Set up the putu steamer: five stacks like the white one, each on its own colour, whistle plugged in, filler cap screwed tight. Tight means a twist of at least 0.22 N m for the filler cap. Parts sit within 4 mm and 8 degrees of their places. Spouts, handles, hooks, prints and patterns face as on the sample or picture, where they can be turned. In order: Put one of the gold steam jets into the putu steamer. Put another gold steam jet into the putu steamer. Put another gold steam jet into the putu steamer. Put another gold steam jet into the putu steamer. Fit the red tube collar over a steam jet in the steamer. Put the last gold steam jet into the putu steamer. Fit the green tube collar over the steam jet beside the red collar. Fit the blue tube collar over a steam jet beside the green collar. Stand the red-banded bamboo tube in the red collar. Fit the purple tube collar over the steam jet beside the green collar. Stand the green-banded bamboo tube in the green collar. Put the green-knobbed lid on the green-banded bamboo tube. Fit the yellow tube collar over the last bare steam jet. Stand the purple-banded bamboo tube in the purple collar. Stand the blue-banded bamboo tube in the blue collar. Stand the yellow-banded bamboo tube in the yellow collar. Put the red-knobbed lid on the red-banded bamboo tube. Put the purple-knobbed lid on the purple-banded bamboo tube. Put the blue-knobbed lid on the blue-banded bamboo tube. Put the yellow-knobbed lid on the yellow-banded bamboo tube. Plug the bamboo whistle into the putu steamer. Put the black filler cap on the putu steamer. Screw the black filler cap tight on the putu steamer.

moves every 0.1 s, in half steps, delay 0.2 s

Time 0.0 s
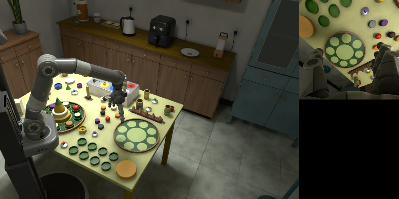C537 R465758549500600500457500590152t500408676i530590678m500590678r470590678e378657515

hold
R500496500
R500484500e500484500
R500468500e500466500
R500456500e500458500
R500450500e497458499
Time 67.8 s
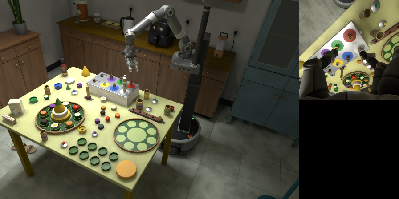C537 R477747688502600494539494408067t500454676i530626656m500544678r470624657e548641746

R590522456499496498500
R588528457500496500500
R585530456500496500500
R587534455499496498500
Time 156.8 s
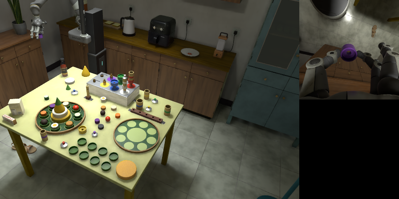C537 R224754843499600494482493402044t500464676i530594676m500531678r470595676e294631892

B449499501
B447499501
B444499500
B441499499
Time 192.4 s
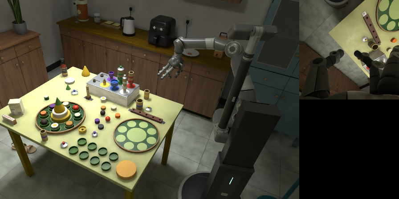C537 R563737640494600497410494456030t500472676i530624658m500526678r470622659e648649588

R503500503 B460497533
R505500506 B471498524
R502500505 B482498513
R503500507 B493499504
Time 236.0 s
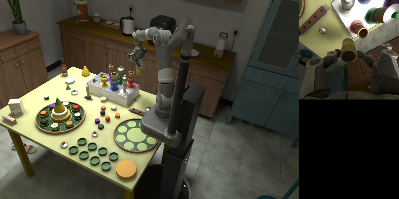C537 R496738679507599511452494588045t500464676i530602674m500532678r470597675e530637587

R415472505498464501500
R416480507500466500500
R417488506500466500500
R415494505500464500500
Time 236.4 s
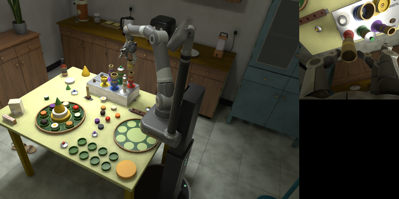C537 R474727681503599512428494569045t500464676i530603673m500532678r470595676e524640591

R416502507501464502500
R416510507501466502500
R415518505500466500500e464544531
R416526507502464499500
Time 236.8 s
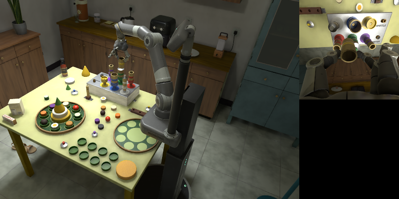C537 R456726682500599512412494547045t500464676i530603673m500532678r470595676e516646597

R416536509501464502500
R417546506501466502500
R422558506501468502500
R430568505501472502500
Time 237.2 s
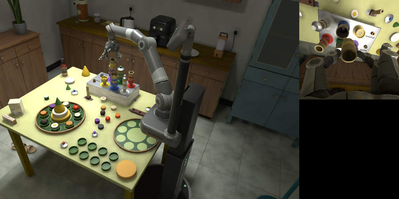C537 R437732683497599511403495522045t500464676i530603673m500532678r470595676e506658604

R450570505503480501500
R467566504503486501500
R483550501501492502500
R494532501
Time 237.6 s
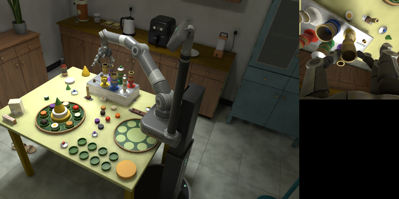C537 R421746685495599510400495501045t500464676i530603673m500532678r470595676e496671609

R501514502
R502504499
hold
R500500500
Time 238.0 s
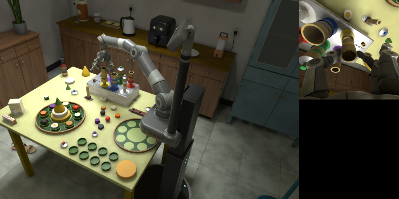C537 R419754685494599510400494497045t500464676i530603673m500532678r470595676e495675610

hold
R500510500
R498518501501500497500
R498518501
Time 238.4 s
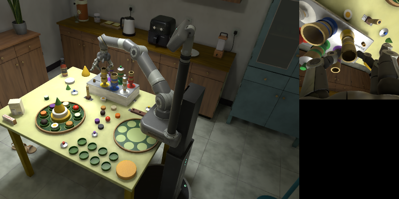C537 R419755685494599511400494497045t500464676i530603673m500532678r470595676e495675610

R499512498
R502512499
R503514501
R501518502
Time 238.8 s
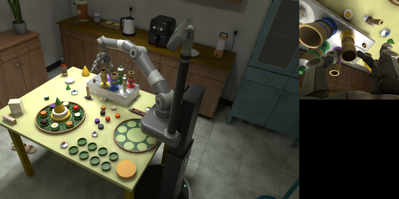C537 R419758685495599511400495497045t500464676i530603673m500532677r470595676e494676610

R500514500
hold
hold
hold
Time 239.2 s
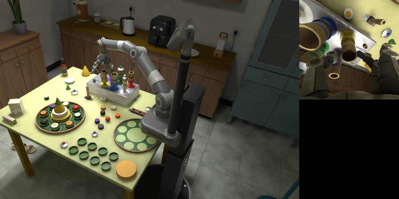C537 R419761685495599511400495497044t500464676i530603673m500532678r470595676e494677611

hold
Rt500507498i500504498m500491498
R500500500t500502500i500501499m500497500
R500498500t500499500i500499500m500501500
R500496500t500497500i500499501m500502500
R499484498t500496500m500503500
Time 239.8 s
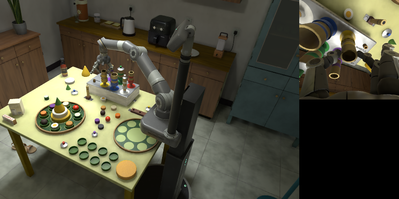C537 R419761685495599511400495497045t500464676i530604673m500532678r470595676e494677611

R498470495t500496500m500504500
R496462482500498500500t500494500i500510493m500507500r500514492
R492462466t500505500i500521484m500496500r500529481
R484474444497496499500t500512500m500488500r500527482
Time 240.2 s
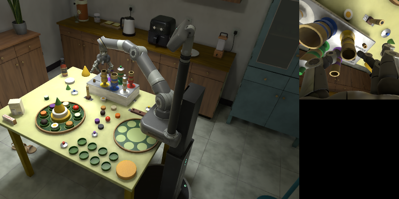C537 R419758684495599511400495497052t500460676i530604673m500536678r470595676e494676610

R478486426497496499500m500488500
R474498411498494501500t500502500m500497500r500505496e509456472
R473506400498494501500t500505499i500498501m500493498r500498502e509458472
R473512400497494499500t500501500i500501499m500499500r500501500
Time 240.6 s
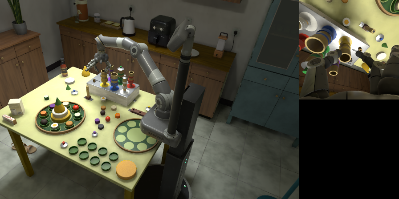C537 R415752673495599510400495495038t500468676i530623658m500528678r470623658e495667605

R471516399497494499500t500505499i500499501m500494499r500498501
R471520399497494499500t500502500i500502498m500501501r500501499
R472522398497494499500t500502500i500499500m500497500
R471522401496494502500i500501499m500502501r500504496
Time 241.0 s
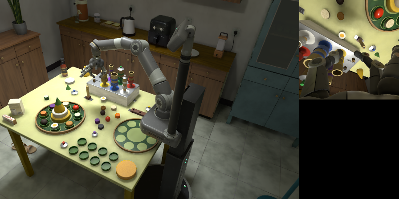C537 R409755651494599509401495490031t500470676i530624658m500525677r470623658e496659598

R472524403496494502500r500505496
R472524403497494499500
R471524401497494499500
R471526399498494501500r500501499e481498478
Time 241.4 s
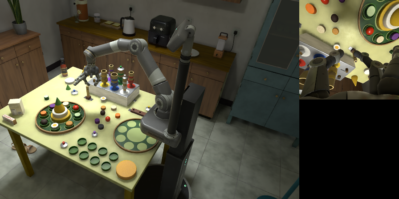C537 R403760628493600507401494486030t500472675i530624657m500525678r470622660e493655591

R471528401498494501500
R474528402497494499500
R472528403497494499500
R472530403498494501500
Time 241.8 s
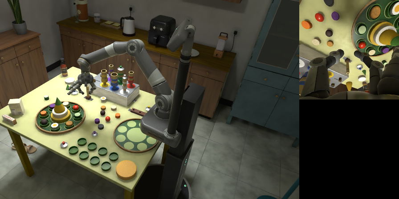C537 R396766606494600505402495481030t500472675i530624657m500525678r470625657e488655585

R472530403496494502500
R472530403496494502500
R472532403498494501500
R472534403497494499500
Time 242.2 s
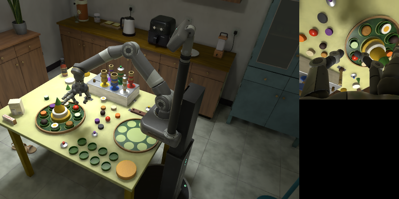C537 R390772584494600503403495477030t500472675i530624657m500525678r470625657e482656578

R473534405497494499500e464526472
R474536407498494501500e463528471
R474536407498494501500e463530466
R473538405498496501500
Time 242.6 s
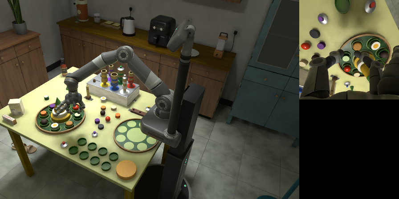C537 R384780563494600501404495473030t500472675i530624657m500525678r470625657e473661571

R474542407498494501500
R473546409498494501500
R474548413496496502500
R479550424498496501500
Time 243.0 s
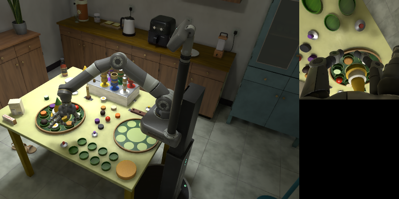C537 R378789541495600500405495469030t500472675i530624657m500525678r470625657e464669562

R482548440498496501500
R490540463
R495530483499498503500
R499514494
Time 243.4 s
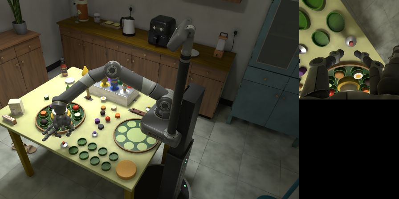C537 R373800524495600499406495466030t500472675i530624657m500525678r470625657e457680553

hold
hold
hold
R500500500
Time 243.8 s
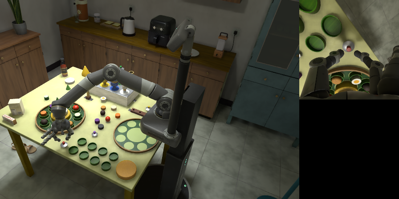C537 R372804522494600498407494465030t500472675i530624657m500525678r470625657e455682552

R500506500
R500514500
R500524500t500501500m500497499
R498532501t500504499i500496503m500492498r500496503
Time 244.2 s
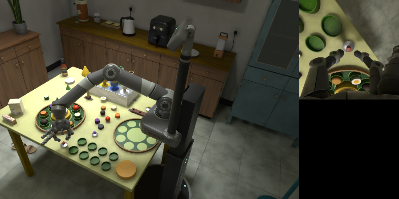C537 R372804522494600498407494465030t500472675i530624657m500525678r470625657e455682552

R498530501t500504500i500501500m500495500r500499500
R500524500m500497501r500501499
R500514500t500503501m500497501
Rt500503500m500496500
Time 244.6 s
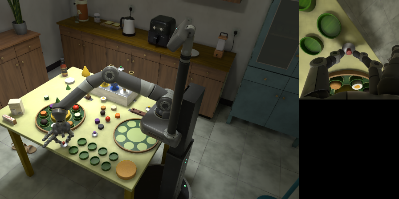C537 R372811522494600498407494465022t500475675i530622659m500520677r470622659e453687551

Rt500504500m500495500
Rt500504500m500495500
Rt500504500m500499500
Rt500501499i500499501m500496498r500499501
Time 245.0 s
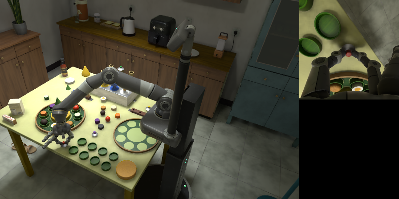C537 R372812522494600498407494465015t500478676i530625657m500517678r470625657e453688551

Rt500504498i500494505m500491496r500494505
R501494502t500506498i500493506m500487495r500493506
R501480502t500507498i500492506m500489496r500492506
R507462510i500492506m500489496r500492506
R518450525i500492506r500492506
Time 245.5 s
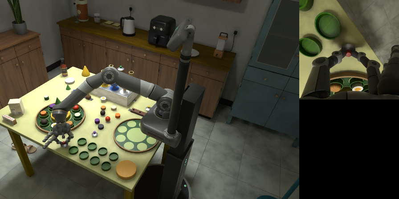C537 R372812522494600498407494465013t500479675i530620661m500515678r470620660e453687551

R531446545i500492505r500492505e529450540
R541444563i500492505r500492505
R546446574i500492505r500492505
R549450577i500492505r500492505
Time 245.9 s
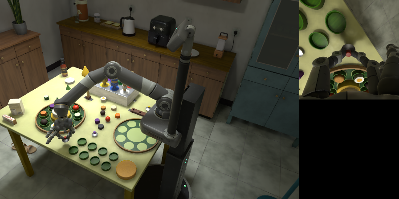C537 R376802527494600498407493465013t500479676i530611668m500515678r470611667e458678556

R553454579i500492505r500492505
R554454581t500507497i500493504r500492504
R552454582
R551456580
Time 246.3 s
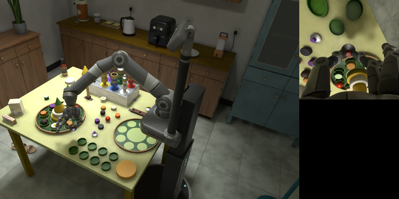C537 R387791544493600498407493465013t500479676i530601674m500515678r470601673e469665567

R551456580501498497500i500499500r500498501
R552456582
R552456582
R553456579t500507498i500498500e560470532
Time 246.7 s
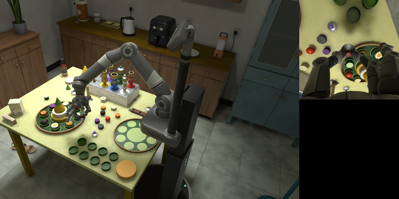C537 R398781562494600498407493464012t500479675i530597676m500515678r470596676e482654575

R553456579499500498500e561472528
R552458582
R551458580
R553458579
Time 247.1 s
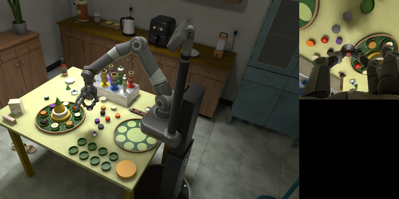C537 R410771580494600498407493464012t500479675i530594676m500515678r470595676e496646581

R552458582
R552458582
R552458582
R554458581
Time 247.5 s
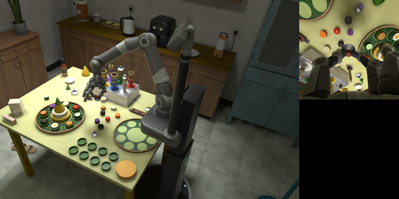C537 R422762598494600498407493464012t500479675i530594676m500515678r470595676e508641583

R552460582500498500500
R552462582
R554464581e534496513
R554464581e532500514
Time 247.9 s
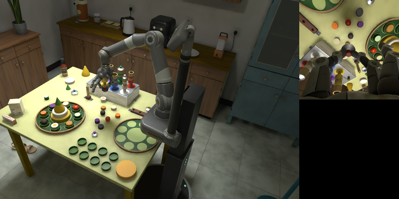C537 R433752617493600498407493463012t500479675i530594676m500515678r470595676e518638584

R554466583e526502515
R553468586e523504516
R553470586e522506519
R555472585
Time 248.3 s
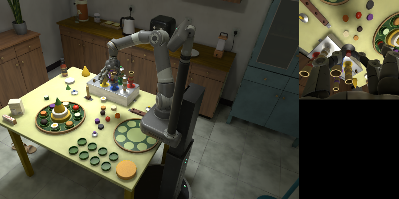C537 R446744635494600498407493463012t500479675i530594676m500515678r470595676e526637586

R555476585
R556480587
R556486587502498499500
R557492589
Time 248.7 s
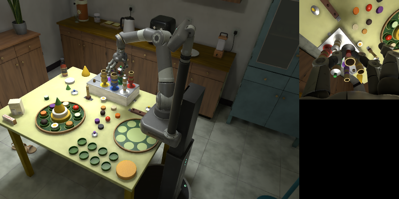C537 R458738654494600497407493463012t500479675i530594676m500515678r470595676e531639591

R556502587
R554512583
R545524572
R535534554
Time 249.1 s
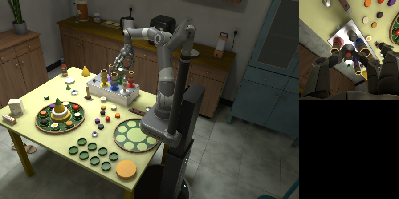C537 R471736674494600498408493462012t500479675i530594676m500515678r470595676e533644599

R522538534e509528531
R510534517
R505524506
hold
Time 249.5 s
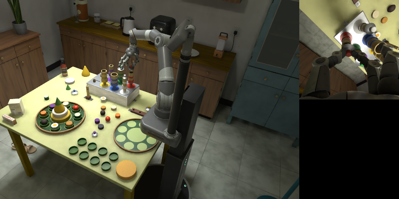C537 R479743686494600497408493462012t500479675i530594676m500515678r470595676e535651607

hold
R500498500
hold
R498506501
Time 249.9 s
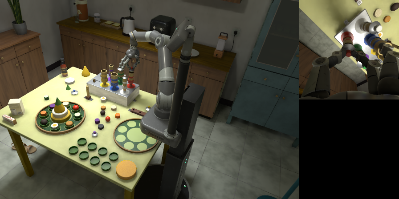C537 R479746687494600498408494462012t500479675i530594676m500515678r470595676e536652609

R498514501
R498518501
R500514500
R499512498
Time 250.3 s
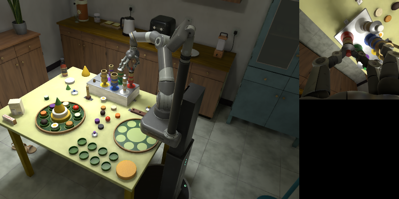C537 R479749688494600498408494462012t500479675i530594676m500515678r470595676e536653609

R499510498
R500510500
R500510500
R502508499
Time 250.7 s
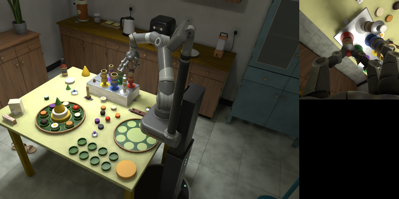C537 R479751687494600498408494462012t500479675i530594676m500515678r470595676e536654610

hold
hold
R500504500
hold
Rt500504499m500495499
